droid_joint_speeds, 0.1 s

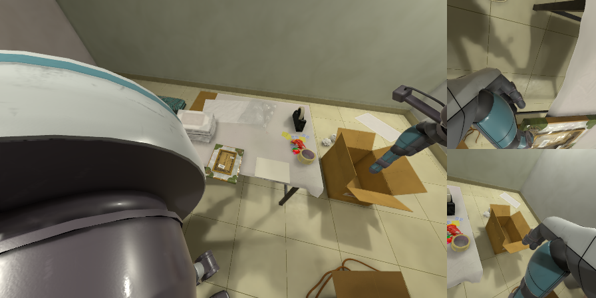R joints 112 28 -82 115 -127 94 -96, 679 52 452, 0 0 -100, 100 0 0, 119, tips 21 -14 152, 30 130 154, 6 130 155. L joints -41 24 14 115 -7 -3 -143, 229 480 12, 100 7 -4, 5 0 100, 48, tips 21 -24 153, 30 -92 155, 6 -92 155. Torso joints 458. Camera 163 66 788, 29 54 -79, 88 -47 0

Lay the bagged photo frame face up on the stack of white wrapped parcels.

[0.00, 0.00, 0.00, 0.00, 0.00, 0.00, 0.00, 0.00, 0.000, 0.000, 0.000, 0.000, 0.000, 0.000, 0.000, 0.000, 0.000, 0.31, -0.10, 0.01, -0.22, -0.07, 0.30, 0.02, 0.62, -0.002, -0.018, -0.001, 0.000, 0.028, 0.002, 0.000, 0.019, -0.005, 0.000]
